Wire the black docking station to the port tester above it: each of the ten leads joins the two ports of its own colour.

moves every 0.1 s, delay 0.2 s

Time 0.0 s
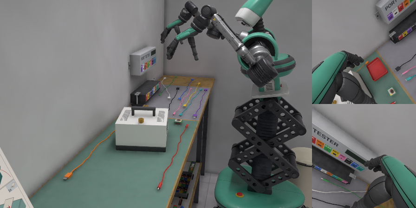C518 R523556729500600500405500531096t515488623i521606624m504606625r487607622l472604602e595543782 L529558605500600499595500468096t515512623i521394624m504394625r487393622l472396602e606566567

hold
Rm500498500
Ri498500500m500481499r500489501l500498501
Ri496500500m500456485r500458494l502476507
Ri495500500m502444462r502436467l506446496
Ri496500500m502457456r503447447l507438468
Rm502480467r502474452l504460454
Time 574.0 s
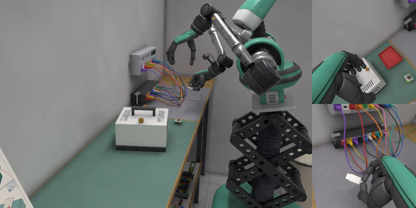C518 R546607641458587474450501586000t518537606i520552608m507544565r490542558l478542552e575522702 L526558577500600500596500472061t515491625i521415626m504415625r488414622l473413610e587559512

R494502478497485500500t501508496i501492495m500501499r500500499
R496502483498488500500t501507496i500493496
R498501489499492500500t500506497i499494497
R499500495499496500500t500505498i498496498
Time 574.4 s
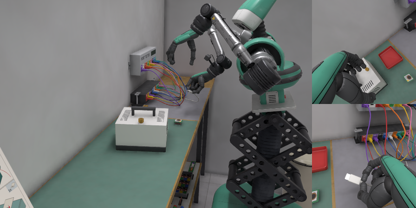C518 R543608631465585461431505572000t518537607i522552608m507545563r490543557l478542551e575524702 L526558577500600500596500472061t515491625i521415626m504415625r488414622l473413610e587559512

hold
Rm500499501
Rr500500501
R500499501
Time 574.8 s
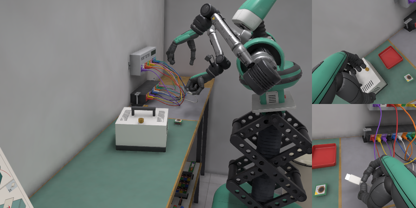C518 R543608629467585459427505568000t517537607i520552608m507545563r490543556l478542551e575524703 L526558577500600500596500472061t515491625i521415626m504415625r488414622l473413610e587559512

R500497504500503500500
R501494510499506501500
R502489518498511503500
R502485525498516504500
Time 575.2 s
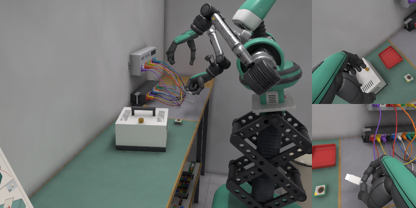C518 R543608630466585459429505570000t517537607i520552608m507544564r490543557l478542551e575523704 L526558577500600500596500472061t515491625i521415626m504415625r488414622l473413610e587559512

R502482529498518504500l501500501
R501481529499519504500m500500501e509489508
R498482529500519504500r500499501l501499502
R496482529500520503500m499500502
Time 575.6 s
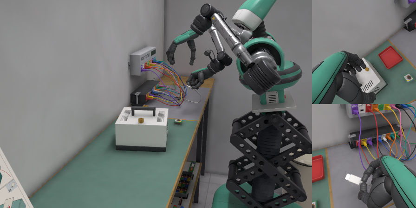C518 R543601641453582466446505584000t517537607i520552608m507544564r490543557l478541552e578520708 L526558577500600500596500472061t515491625i521415626m504415625r488414622l473413610e587559512

R492483528500520502500m499500502r500499502
R488483527501520501500m500500502l500500501
R482484526501519500500m500500502r500500502l500500501
R478485524501519499500
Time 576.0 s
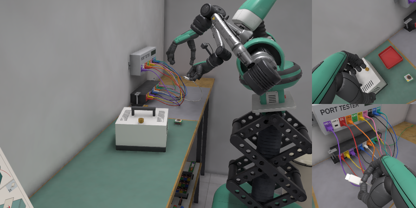C518 R541594653442579481472503596000t517537607i520552608m506544566r490542559l479541553e581517711 L526558577500600500596500472061t515491625i521415626m504415625r488414622l473413610e587559512

R477488520501516498500m500499500r500500499
R477490516501514497500m500500498l500500499
R473491516500514496500r500501498
R467491518500514494500m500501498l500501498
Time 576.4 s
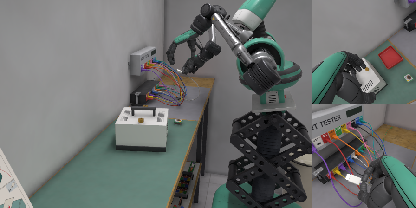C518 R532588663441581496496502600000t517537607i520552608m506544567r490542560l478540554e581518712 L526558577500600500596500472061t515491625i521415626m504415625r488414622l473413610e587559512

R462492519498514493500
R460494518497513491500r499500499
R459497516495510490500
R459500514493507489500m500499501l501499501
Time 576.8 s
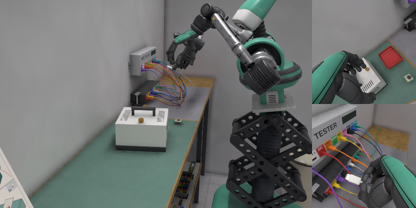C518 R518585671450586506517503598000t517537607i520552608m506545565r490543558l478541552e578522710 L526558577500600500596500472061t515491625i521415626m504415625r488414622l473413610e587559512

R462504512493504489500r500499501
R467506509494503489500m500499502r500499502l501499502
R475506506496503491500
R484504504497502494500m500500502
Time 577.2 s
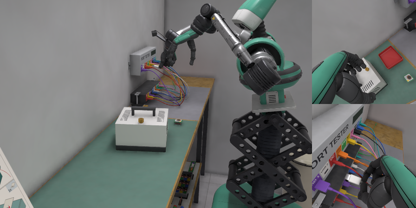C518 R502587677466594502528507596000t517537607i520552608m506544566r490542558l479540553e573529705 L526558577500600499596500472061t515491625i521415626m504415625r488414622l473413610e587559512

R492502502498500497500r500500501l500500501
hold
hold
Rm500500498r500500499l500501499
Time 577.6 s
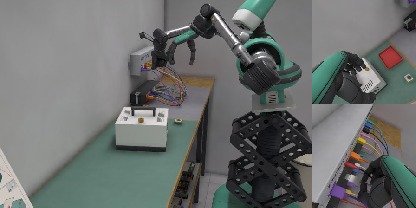C518 R497589678475597499531509595000t517537607i520552608m506544568r490541560l478540554e570533702 L526558577500600500596500472061t515491625i521415626m504415625r488414622l473413610e587559512

Rr500501498
Rm500500497l501501498
Rm500501498r500501498
R498500501497501499500
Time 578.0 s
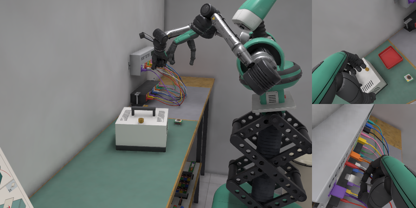C518 R497589678475597499531509595000t517537607i520552608m506544566r490542559l478541554e570533702 L526558577500600500596500472061t515491625i521415626m504415625r488414622l473413610e587559512

R495500501494502499500
R494501502493502498500
R495501502493502498500
R497501501495501499500
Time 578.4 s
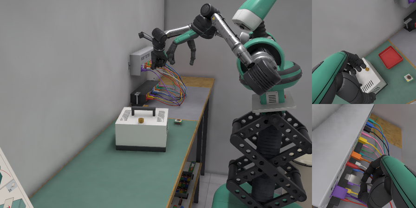C518 R495589678476597494533514594000t517537607i520552608m506545565r490543558l479541553e570534702 L526558577500600500596500472061t515491625i521415626m504415625r488414622l473413610e587559512

hold
Rm500500501
Rr500499501l500499501
R499500500m500499502
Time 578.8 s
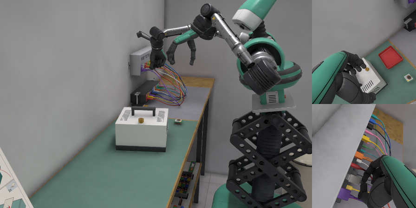C518 R495589679477597489534518592000t517537607i519552608m506545565r490542558l479541553e570535702 L526558577500600500596500472061t515491625i521415626m504415625r488414622l473413610e587559512

R498500500m500499502r500499502l500499502
R497500499m500499502
hold
Rm500500501r500500501
hold
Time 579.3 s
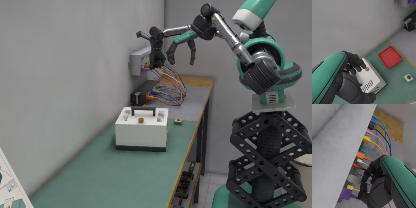C518 R494589678477597489534518592000t517537607i519552608m506544567r490541560l478540554e570535701 L526558577500600500596500472061t515491625i521415626m504415625r488414622l473413610e587559512

hold
R500501501r500500499
Rm500501499l501501499
R499501501m500501498r500501498l500501498
Rr500501498
R498501501m500500498l500500499
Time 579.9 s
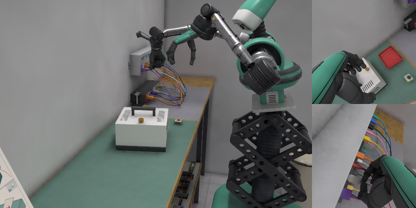C518 R494589679477597489534518592000t517537607i520552608m506544567r490542560l479541554e570535702 L526558577500600500596500472061t515491625i521415626m504415625r488414622l473413610e587559512

R497500501m500500499
hold
Rt502506497i501494497m500500501
Rt501507496i501494496
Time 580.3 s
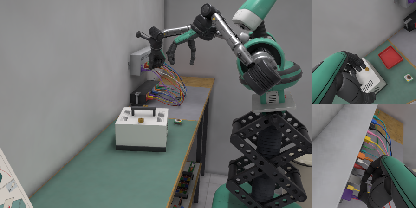C518 R494589679477597489534518592000t517537607i519552608m506545565r490542558l478541553e569535701 L526558577500600500596500472061t515491625i521415626m504415625r488414622l473413610e587559512

Ri501493496
Rt502508496i501493495m500500499
R498500501t502509495i501492495
R497500501m500500498r500500499l500501499
R496500501t502510495i501491494
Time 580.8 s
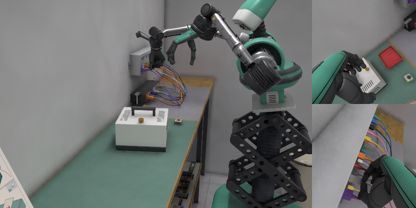C518 R493589679477597489534518592000t517537607i519552608m506545566r490542558l478541553e569535701 L526558577500600500596500472061t515491625i521415626m504415625r488414622l473413610e587559512

R495500501500500501500m500500498r500501498
Rl500500499
hold
hold
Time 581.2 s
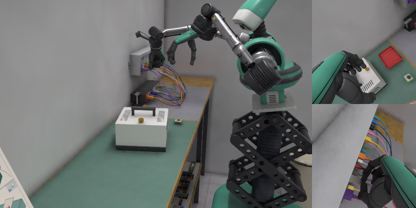C518 R493589679477597490534518592000t516537607i520552609m506545564r490543557l478542552e569535700 L526558577500600500596500472061t515491625i521415626m504415625r488414622l473413610e587559512

hold
R497499501503498501500
R496499501506496502500
R495498500508497502500
R495498500508500502500
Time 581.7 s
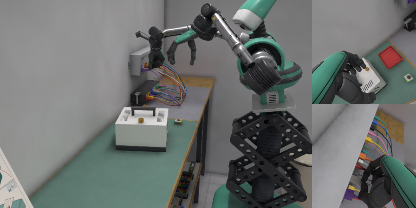C518 R493589679476597492532516593000t516538607i520552609m506544563r490543556l478542551e569535700 L526558577500600500596500472061t515491625i521415626m504415625r488414622l473413610e587559512

hold
R495500501502501501500
hold
hold
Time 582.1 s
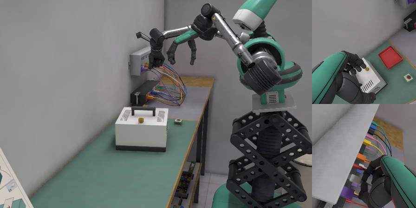C518 R492588679474597499531509595000t516538606i520553609m506544563r490543556l478542551e569535697 L526558577500600500596500472061t515491625i521415626m504415625r488414622l473413610e587559512

hold
hold
hold
hold
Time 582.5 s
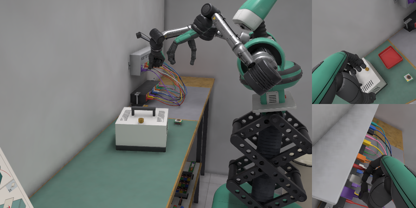C518 R492589679474597500531508595000t516538606i520553609m506544563r490543556l478542551e569535697 L526558577500600500596500472061t515491625i521415626m504415625r488414622l473413610e587559512

hold
hold
hold
hold
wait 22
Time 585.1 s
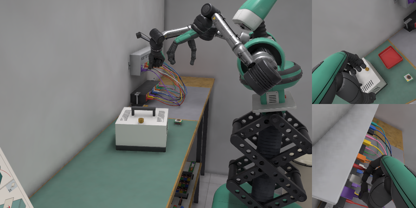C518 R492589679474597500531508595000t516538606i520553609m506544563r490543556l478542551e569535697 L526558577500600500596500472061t515491625i521415626m504415625r488414622l473413610e587559512

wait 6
R493500502501500501500t503513493i502486491
R491500503t503514492i502485490e497507496
R489500503501501502500i503485489e497510497
R488500504m500501500e498508496
R488501504500501502500t504514492e498505496
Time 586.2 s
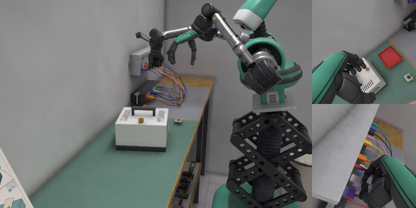C518 R491588678473596501531508595000t515538606i519553609m506544563r490543556l478542551e568537697 L527558577500600500596500472061t515491625i521415626m504415625r488414622l473413610e587559512

hold
hold
R492499503
hold
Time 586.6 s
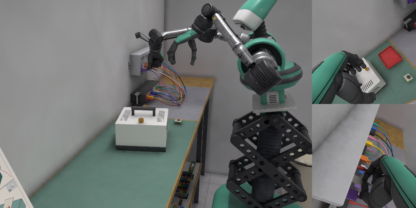C518 R490589679472596501532508594000t515539606i519553609m506545563r490543556l478542551e568538696 L527558577500600500596500472061t515491625i521415626m504415625r488414622l473413610e587559512

hold
hold
hold
R496499501
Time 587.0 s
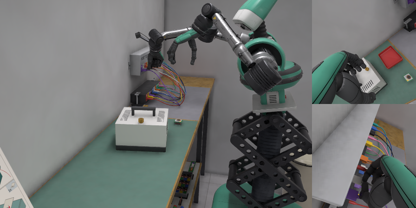C518 R490589679472596501532508594000t515539606i519553609m506545563r490543556l478542551e568538697 L527558577500600500596500472061t515491625i521415626m504415625r488414622l473413610e587559512

R500499500t504511493i503488491m500499501r500499501l501500501e501501506
R501499500t503503497i501497496m500501504r500498504l501499504
Rt503496500i500506498m500499509r500498508l501498507
R501495499501500500500t502494501i499508499m500499506r500499505l500498504
R502490499502500501500t502493501i499509500m500499504
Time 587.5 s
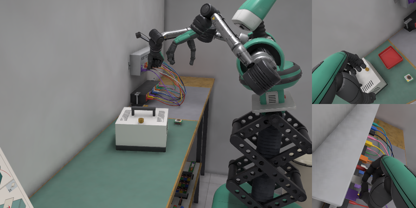C518 R491589679471596501532509594000t515538606i519553608m506545565r490542559l478541553e568538699 L526558577500600500596500472061t515491625i521415626m504415625r488414622l473413610e587559512

R505487498505499504500t500496501i499505501m500500502r500500502l500500502
R508486497508499506500t500499500i500501501m500500502
R509489497508499506500i500499500m500500502
R507493498506500505500m500500502r500500502l501500501
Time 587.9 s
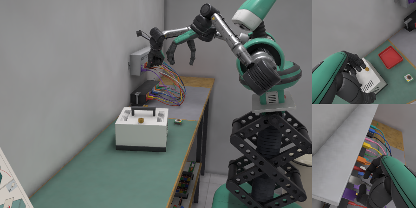C518 R492585679468594506531505595006t518532607i518562608m507544571r490541563l478539557e569535699 L526558577500600500596500472061t515491625i521415626m504415625r488414622l473413610e587559512

hold
R501499500m500500502r500499501
R500499500500500500500l500500501
hold
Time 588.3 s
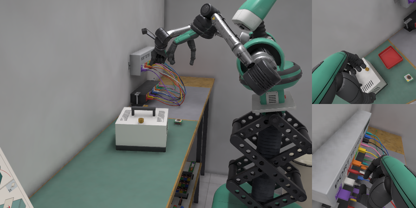C518 R494582678462592512531500595005t517533607i518561608m507544573r490541566l479539559e570533700 L526558577500600500596500472061t515491625i521415626m504415625r488414622l473413610e587559512

R501499500t500498500i500501500
R505498503499499499500
R511496507498499498500
R521491513497498495500i500501500e511485522
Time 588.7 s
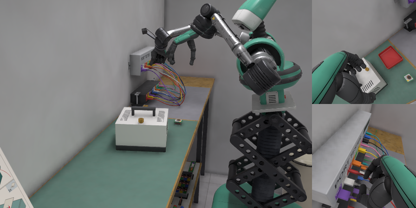C518 R494582678463592512530500595006t517531607i518562608m507544574r490540566l479539560e570532701 L526558577500600500596500472061t515491625i521415626m504415625r488414622l473413610e587559512

R531488519496498493500e519478531
R537487527495499493500e525475537
R538490535495500494500e531473538
R533496543497504496500e532477534
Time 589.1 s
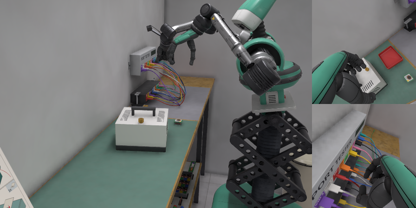C518 R506578686469595506528503596007t517531607i518563608m507544574r490540566l479539560e577524713 L526558577500600500596500472061t515491625i521415626m504415625r488414622l473413610e587559512

R528500548499507498500e530487534
R525503550500508499500
R523504551500509500500
R523505551500509501500
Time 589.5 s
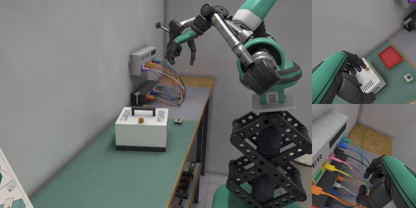C518 R519577704472596505535505594007t517531607i518563608m507544574r490540566l479539560e590518727 L526558577500600500596500472061t515491625i521415626m504415625r488414622l473413610e587559512

R523505551501510501500
R523507551501511501500
R522510550501512500500e525508523
R521513549500513501500e523509520
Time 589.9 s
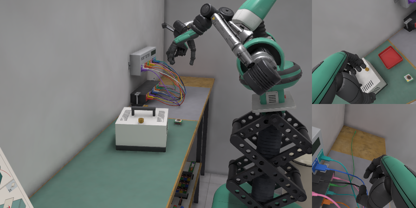C518 R528580726471595510548505588007t517531607i518563608m507544574r490540566l479539560e602522741 L526558577500600500596500472061t515491625i521415626m504415625r488414622l473413610e587559512

R520515548501515501500e520513519
R520518548501516501500e517519519
R519519547501517501500
R517518544501516501500
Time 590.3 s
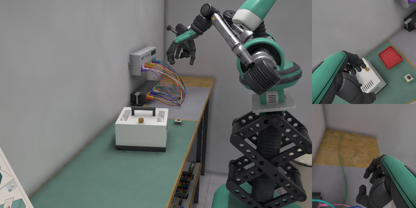C518 R537586746472595516564506576007t517531607i518563608m507544574r490540566l479539560e611527749 L526558577500600500596500472061t515491625i521415626m504415625r488414622l473413610e587559512

R515515537501513501500
R511511526501509501500
R507506516500506501500
R503502507
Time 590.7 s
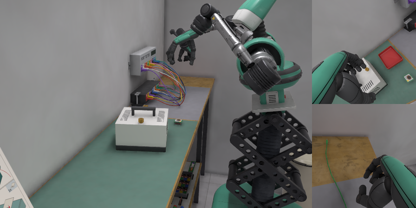C518 R544592762475594522578507563007t517531607i518563608m507544574r490540566l479539560e616533754 L526558577500600500596500472061t515491625i521415626m504415625r488414622l473413610e587559512

R501500502500501500500
R500500500
hold
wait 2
B501496501
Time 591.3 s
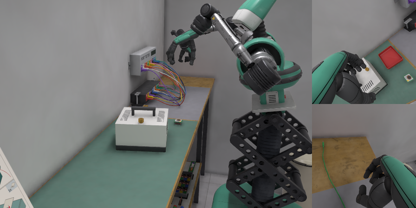C518 R544593764475594522579507560007t517531607i518563608m507544574r490540566l479539560e617534754 L526558577500600500596500472061t515491625i521415626m504415625r488414622l473413610e587559512

B504485504
B507469508
B510455511
B512448512
B513448512
